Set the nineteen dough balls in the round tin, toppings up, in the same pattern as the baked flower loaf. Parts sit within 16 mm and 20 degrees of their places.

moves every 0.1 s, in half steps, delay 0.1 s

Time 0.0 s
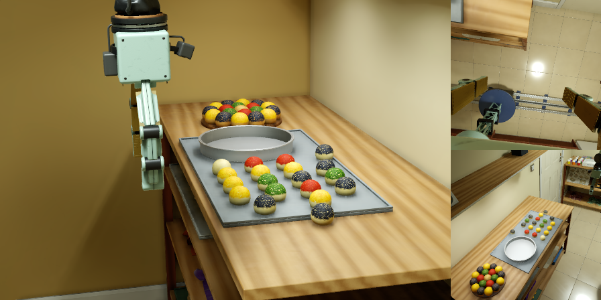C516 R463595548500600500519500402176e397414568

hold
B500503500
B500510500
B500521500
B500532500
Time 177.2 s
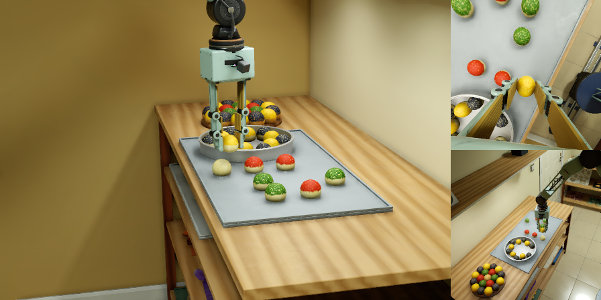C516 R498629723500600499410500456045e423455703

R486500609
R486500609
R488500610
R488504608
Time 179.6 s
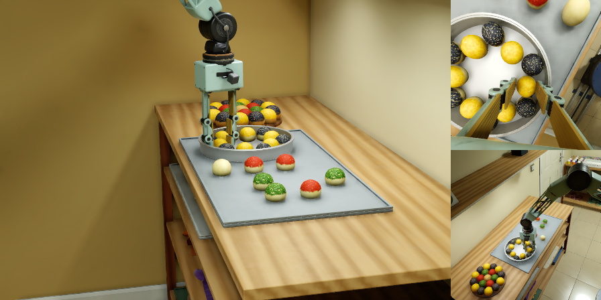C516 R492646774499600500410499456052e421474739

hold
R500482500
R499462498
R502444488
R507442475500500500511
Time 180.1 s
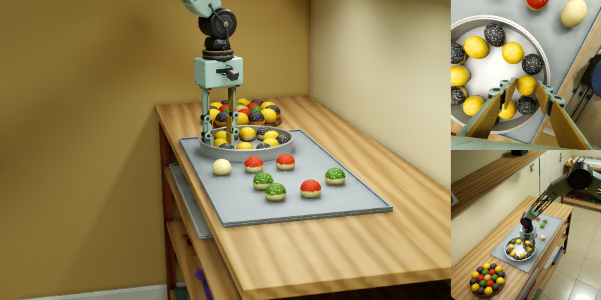C516 R492644774500600500410500456052e420471738

R519456445
R528472415
R536488401
R533492400
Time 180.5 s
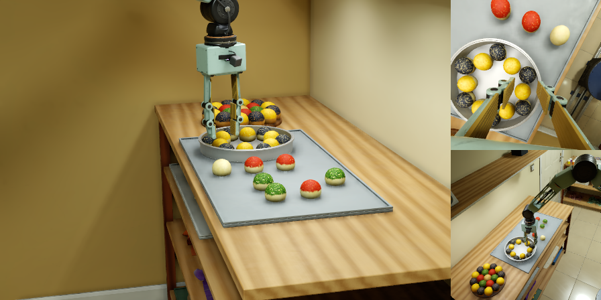C516 R495632763501600500410501456063e419463730

R532494403
R532496403
R532498403
R533498400
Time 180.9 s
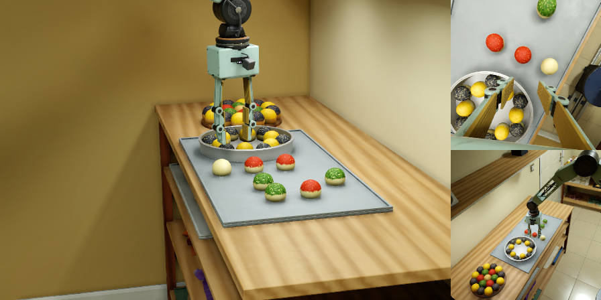C516 R502631744500600501410500456063e424462715

R533500400
R532502403
R532502403
R532504403
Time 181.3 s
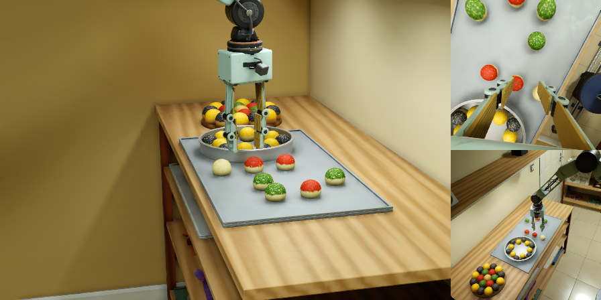C516 R510631719499600501410500456063e428463702

R532508407
R530510414
R522512433
R515512453
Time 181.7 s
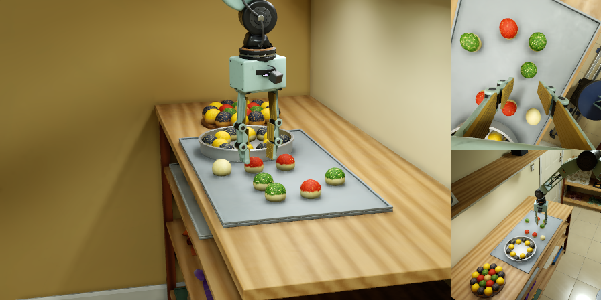C516 R517632699499600501410500456063e432466689

R508508477
R503502492
R500498500
hold
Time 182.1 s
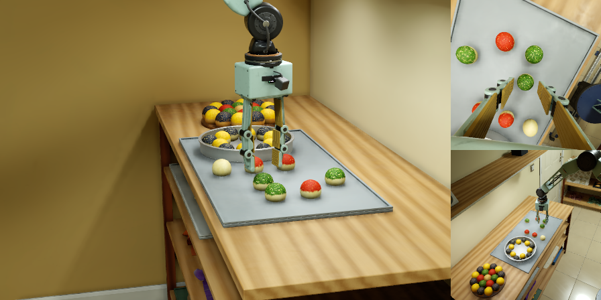C516 R519634692499600501410500456063e434468685

R500504500
R500526500
R502548499
R502556499
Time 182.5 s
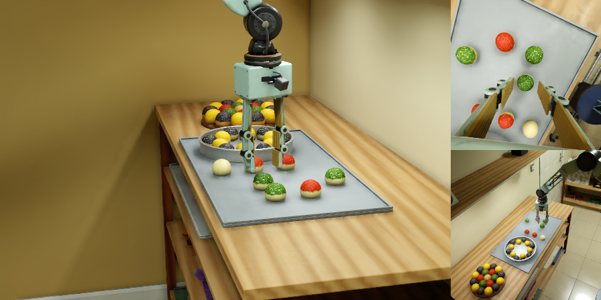C516 R519636692500600500410500456063e434470685

R500546500
R500528500
R500518500499500498482
R500508500
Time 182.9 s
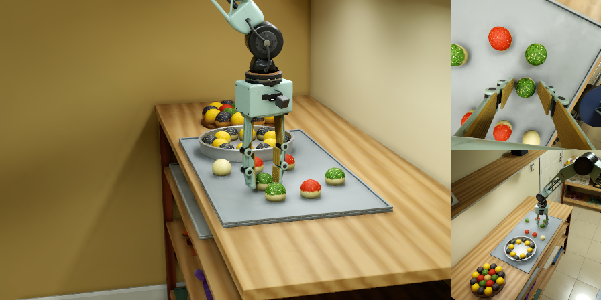C516 R519646692499600500410499456063e438476686

hold
R500500500
hold
hold
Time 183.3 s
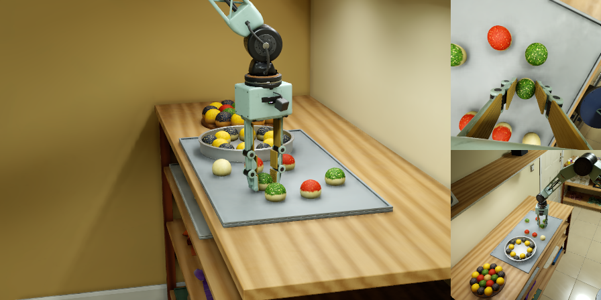C516 R519647692500600500410500456047e438477686

hold
hold
R500484500
R501464502
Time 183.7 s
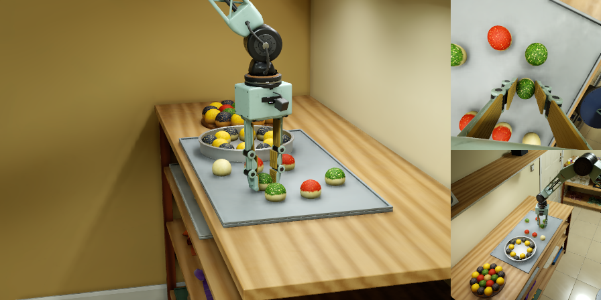C516 R519647692500600500410500456045e438477686

R499440507
R498432516
R496444549501500502500
R496468586
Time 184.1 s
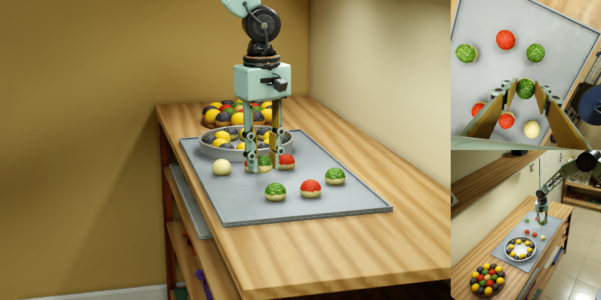C516 R519634695501600500410501456045e434469686

R496484603
R493488604
R494490604
R494494604
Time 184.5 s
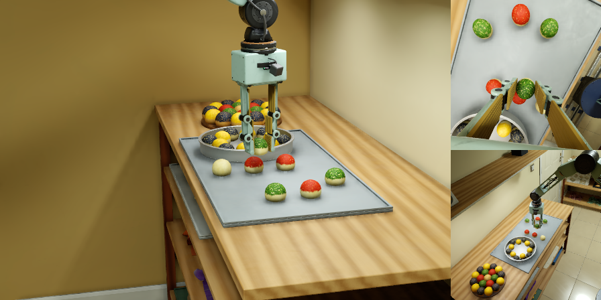C516 R518630717500600499410500456045e431467699

R494494604
R494494604
R494496604
R492498603
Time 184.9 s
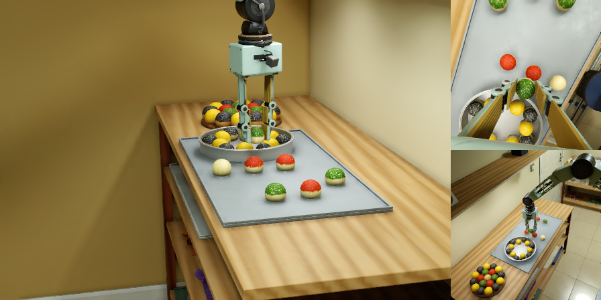C516 R516629740500600499410499457045e429469713

R494500604
R494504604
R495506599
R494506591
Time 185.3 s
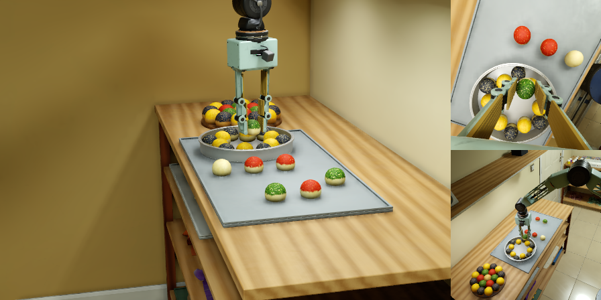C516 R515629763499600499410499457045e427474726

R494510571
R497514551
R499506524
R500502506
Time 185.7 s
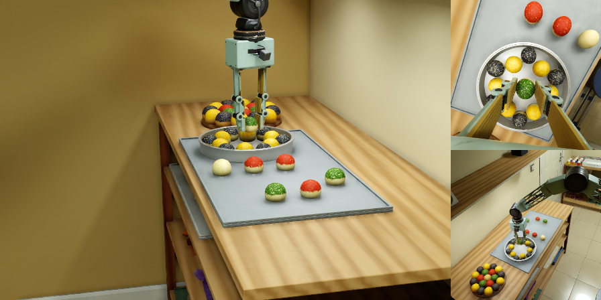C516 R514631777500600499410499456045e426480736

hold
hold
R500522500502500499500
R500546500
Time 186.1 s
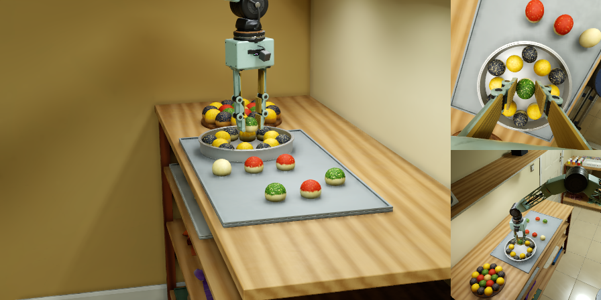C516 R514632777500600500410500456045e426480736

R502558499
R501550497
R500536496
R503526492
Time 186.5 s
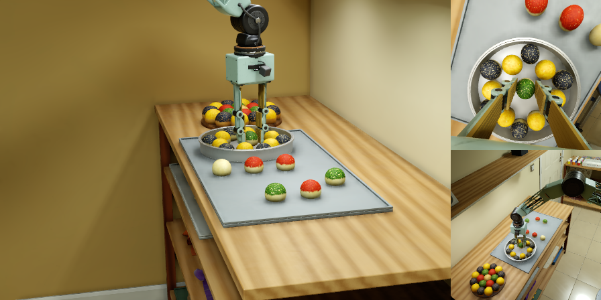C516 R514643776500600500410500456045e429486737

R510512481
R514502471
R515500468
R511500474500504500500
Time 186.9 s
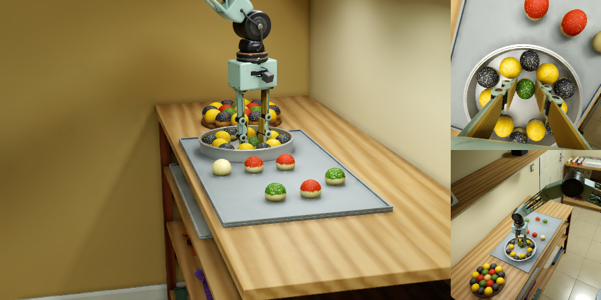C516 R516646772500600500410500456045e430489735

R500500483500516500500
R489502489500528500500
R485502489499532498500
R486502493498532501507
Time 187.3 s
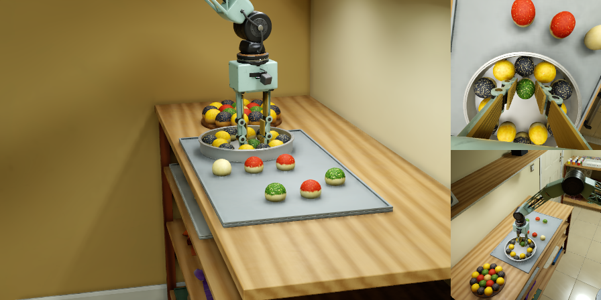C516 R516646768500600501405500470045e431487732

R490500496498520501500
hold
R498500501
hold
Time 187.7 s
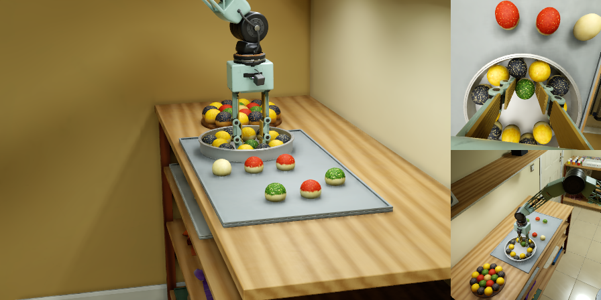C516 R514646767501600500402501482052e430485732

hold
hold
hold
hold
R500480500
